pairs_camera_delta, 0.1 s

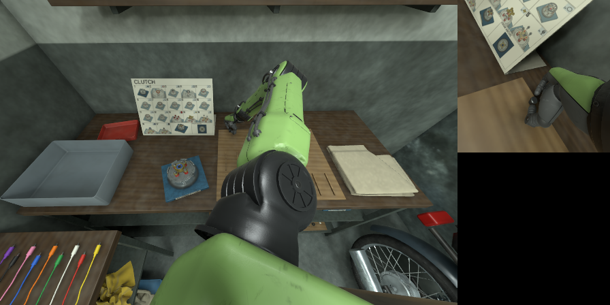R 9 -128 903, 0 62 78, -54 -66 52, 15, tips 18 26 106, 17 68 108, 7 44 74, -10 40 66. Base. Head -66 52. Camera 652, 0 -61 -79

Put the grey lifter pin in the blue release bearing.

position x=+0 y=+0 z=+1 rotation rx=+0.3 ry=-0.1 rz=+0.2 grip=+1 thumb thumb_x=+0 thumb_y=+0 thumb_z=+0 index index_x=+0 index_y=+0 index_z=+0 middle middle_x=+0 middle_y=+0 middle_z=+0 ring ring_x=+0 ring_y=+0 ring_z=+0 | base forward=+0 left=+0 turn_left=+0.0
